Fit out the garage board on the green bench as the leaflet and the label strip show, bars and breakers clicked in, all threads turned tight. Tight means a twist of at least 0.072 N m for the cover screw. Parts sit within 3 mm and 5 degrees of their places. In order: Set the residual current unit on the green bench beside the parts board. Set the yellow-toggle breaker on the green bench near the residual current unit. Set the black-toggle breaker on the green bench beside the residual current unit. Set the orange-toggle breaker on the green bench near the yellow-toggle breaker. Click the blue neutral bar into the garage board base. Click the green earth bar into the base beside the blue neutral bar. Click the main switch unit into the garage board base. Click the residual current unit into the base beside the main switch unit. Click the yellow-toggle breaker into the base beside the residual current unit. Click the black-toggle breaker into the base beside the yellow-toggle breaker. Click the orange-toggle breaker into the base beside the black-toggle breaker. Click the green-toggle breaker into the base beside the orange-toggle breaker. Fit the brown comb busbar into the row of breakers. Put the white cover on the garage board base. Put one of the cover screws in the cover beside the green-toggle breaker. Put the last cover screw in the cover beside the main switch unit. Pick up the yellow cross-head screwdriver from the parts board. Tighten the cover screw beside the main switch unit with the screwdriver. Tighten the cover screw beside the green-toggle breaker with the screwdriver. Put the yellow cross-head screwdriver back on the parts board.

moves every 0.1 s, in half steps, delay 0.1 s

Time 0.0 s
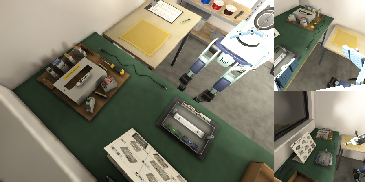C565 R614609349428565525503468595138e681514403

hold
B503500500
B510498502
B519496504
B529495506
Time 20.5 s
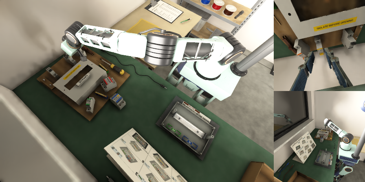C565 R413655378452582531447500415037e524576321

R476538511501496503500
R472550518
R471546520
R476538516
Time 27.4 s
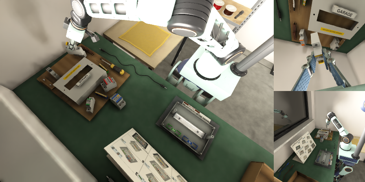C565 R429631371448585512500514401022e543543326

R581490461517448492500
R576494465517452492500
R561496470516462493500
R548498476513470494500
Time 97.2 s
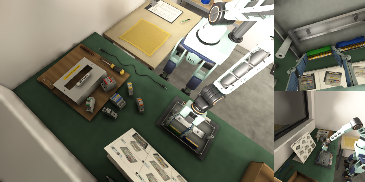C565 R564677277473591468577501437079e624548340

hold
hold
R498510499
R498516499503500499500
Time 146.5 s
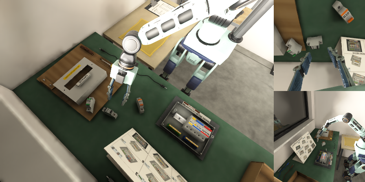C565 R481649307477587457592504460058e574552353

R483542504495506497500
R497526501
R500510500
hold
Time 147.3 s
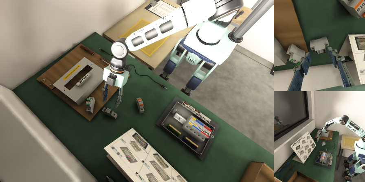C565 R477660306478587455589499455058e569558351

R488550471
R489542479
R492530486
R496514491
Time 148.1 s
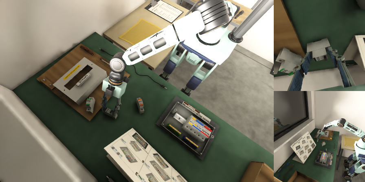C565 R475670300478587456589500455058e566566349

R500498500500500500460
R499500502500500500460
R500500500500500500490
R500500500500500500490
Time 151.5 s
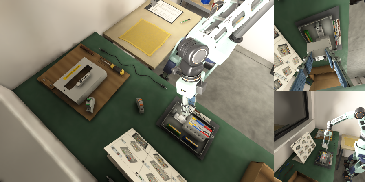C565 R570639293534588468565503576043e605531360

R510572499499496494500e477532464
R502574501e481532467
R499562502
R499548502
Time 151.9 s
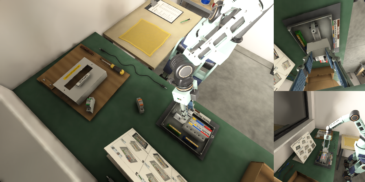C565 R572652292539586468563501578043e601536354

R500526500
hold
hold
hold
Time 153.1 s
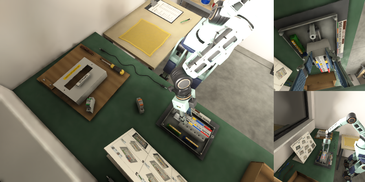C565 R576666289538587469562501578043e600542348

hold
hold
R501510498502500501500
R502520497502500504500
R505530496504500505500
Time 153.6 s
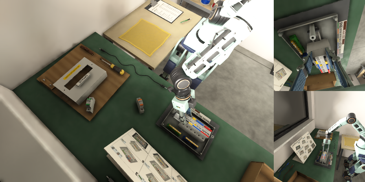C565 R576666289538587469562500578043e600543347

R505538496504502505500
R503538495504502505500
R503536495
R502526497502502504500e509510489
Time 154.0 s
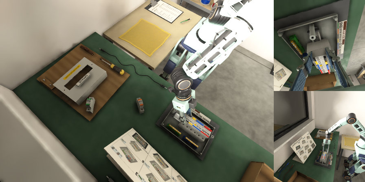C565 R576666289538587469562501578043e600543347

R501516498502502501500
R500506500500500500500
R498498499
R497496501498502499500
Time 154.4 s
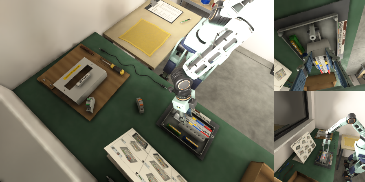C565 R576666289538587469562501578043e600543347

hold
hold
R498498499498500499510
R498500499498500499509
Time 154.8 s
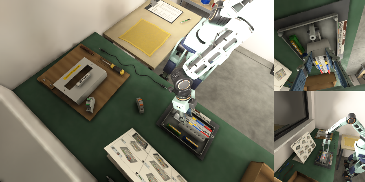C565 R576666289538587469562501578044e600542347

hold
hold
hold
hold
hold
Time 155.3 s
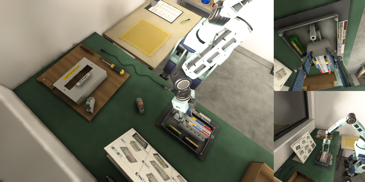C565 R576666289538587469562501578052e600542347

R502478501
R500452500502502501500
R496426502502504501500
R492422505504510500500
R479442511513524501500e529472525
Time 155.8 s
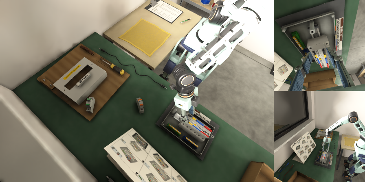C565 R576657289537587469564501577052e602537352

R467468515518540505500e530484512
R462490516518548505500e527490505
R459498519518550505500
R458502521517550506500
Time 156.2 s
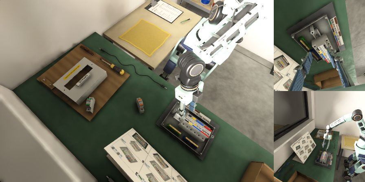C565 R569648292527592470582495558052e608533356

R459502519515552507500
R461502520512552507500
R458502521512554507500e530502493
R458502521509554508500e532506490
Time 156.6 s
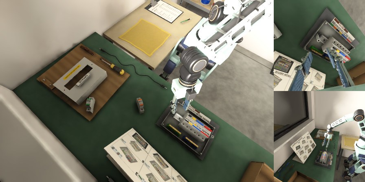C565 R560648297510596473598495517052e615532356

R459502519506554509506e532508490
R459500519504552509500
R459500519504554509500
R459500519501554510500
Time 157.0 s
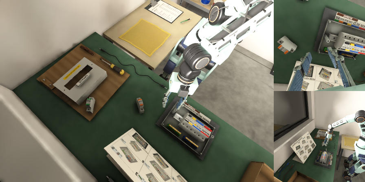C565 R551648302494597476597501476058e621534353

R459500519498554511500
R459500519495552511500e533518481
R458502521493552512500e534522476
R459500519491552514500
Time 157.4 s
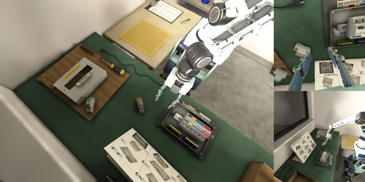C565 R543648306479596480583506444058e626536351

R459500519490552512500
R459500519488552511500
R459502519485550512500
R463510517484544514500
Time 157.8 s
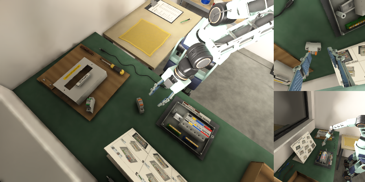C565 R533648310462591484550506414058e633543345

R468522517485538512500
R481534512491524506500e503530476
R491538506496512502500e496524481
R498526499e495510490
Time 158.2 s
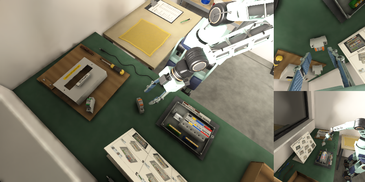C565 R527654313453587486528500404058e633548340

hold
R500500500
hold
R498502499
R489518495501502503500
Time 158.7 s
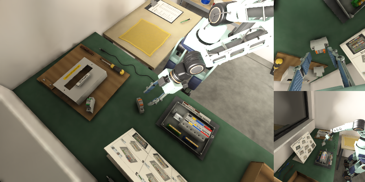C565 R527656313452587486527500404058e633548340

R479536489
R472548487
R470550491
R477540495
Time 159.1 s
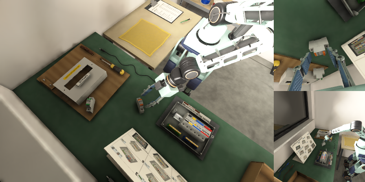C565 R522664311451586487526501404058e626554335

R484528495
R492514497
hold
hold
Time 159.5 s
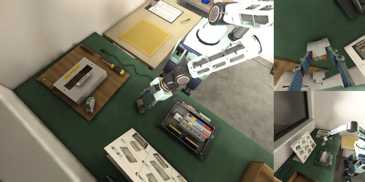C565 R519669310451586487526500404058e622556334

hold
R500500500500500500460
R500500500500500500460
R500500500500500500460
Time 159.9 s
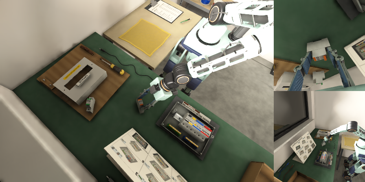C565 R519669310451586487526500404044e622555334

R500500500500500500460
R500500500500500500490
R500500500500500500490
R500500500500500500490
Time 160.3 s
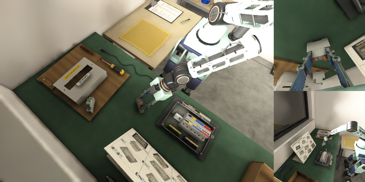C565 R519669310451586487526500404043e622555334

hold
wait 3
R500476500e518500502
R500448500
R503426499
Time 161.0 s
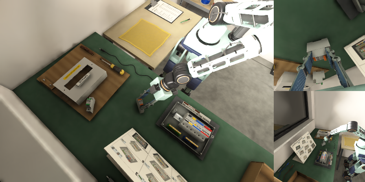C565 R519666310451586487527500404043e625555335

R500412500
R498408499
R501408498501498498500e529480518
R511420498507488497500
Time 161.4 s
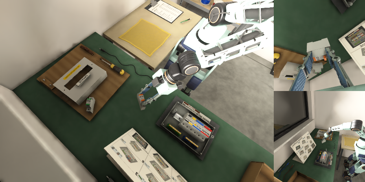C565 R519647310452587487527500404043e631549339

R522438495511474493500
R531464491514460490500
R536488487516452486500
R539500487514448485500
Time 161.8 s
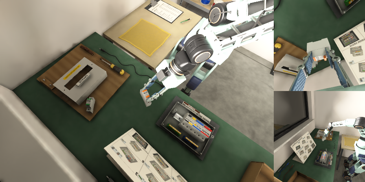C565 R524636309459590485544505410043e631543345

R541502488513448487500e474472526
R541500488510448488500e475474524
R542500486507446488500e472476525
R539498487505446489500
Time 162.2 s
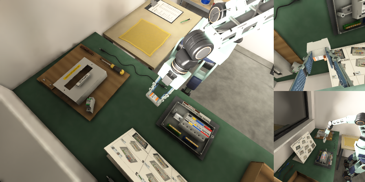C565 R533636307474595482575508435043e626536351

R541500488505446489500
R542500489502446489500
R541500488499446490500
R540498490496446491500
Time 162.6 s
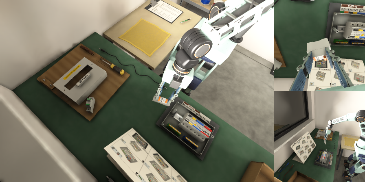C565 R543636303492597477597502476043e618531357

R541498488495446490500e474492512
R541498488492446490500e476496508
R541500488491446492500
R540498490488446493500
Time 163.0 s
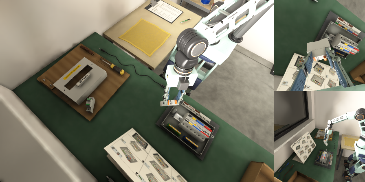C565 R551636301509596473599495516043e612529360

R541498488485446493500
R541498488483448494500
R541500488483448494500
R540506490480450494500e480506494
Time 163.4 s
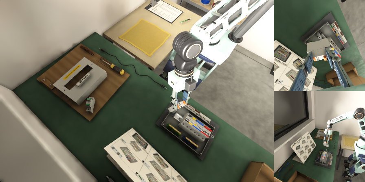C565 R559636299523593470587494550043e608529361

R537516490480454494500
R528540494484468495500
R515560495491482499500
R506574499496492500500
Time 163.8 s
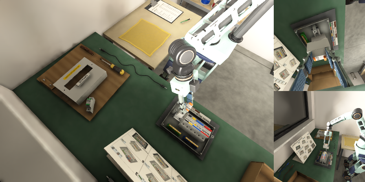C565 R567642297538587468565500576043e602533358

R500572500
R500564500e488530471
R500548500
R500526500
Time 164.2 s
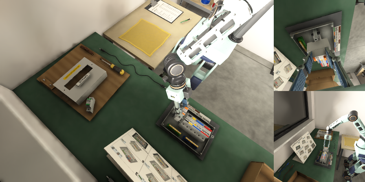C565 R568655296539586468563501578043e598538353

hold
hold
hold
R513512491
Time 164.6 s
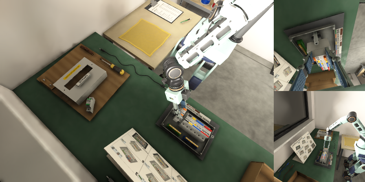C565 R568659296538587468563501578043e598539351

R522522483500498500500
R522524483
R512518489
R505516496
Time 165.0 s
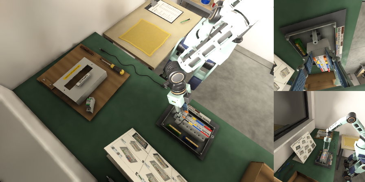C565 R571663294538587468562501578043e598541349

R500514500
R500508500
R500502500
hold
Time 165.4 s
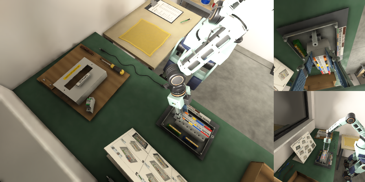C565 R572665293538587468562501578043e598543348

hold
R501510498502500501500
R504520498502500504500
R505528496504500505500
R505536496506500506500
